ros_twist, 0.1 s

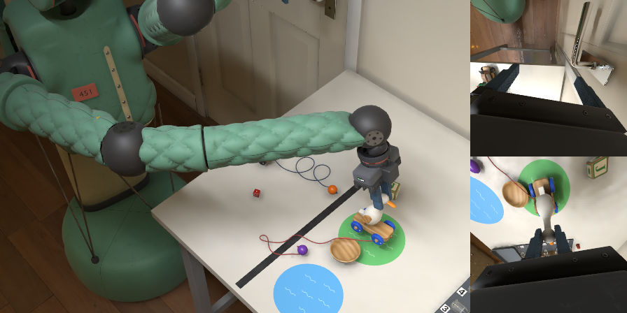R 889 376 959, 24 7 -97, -29 96 0, 24. L 280 592 1085, 0 0 -100, 0 100 0, 110. Camera 1533 -299 2150, -59 30 -75, 52 85 -8

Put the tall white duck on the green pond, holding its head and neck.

right_twist: {linear: {x: -0.003, y: -0.001, z: -0.009}, angular: {x: 0.00, y: 0.00, z: 0.00}}
right_gripper: {position: 0.000}
left_twist: {linear: {x: 0.001, y: 0.000, z: 0.000}, angular: {x: 0.00, y: 0.00, z: 0.00}}
left_gripper: {position: 0.110}
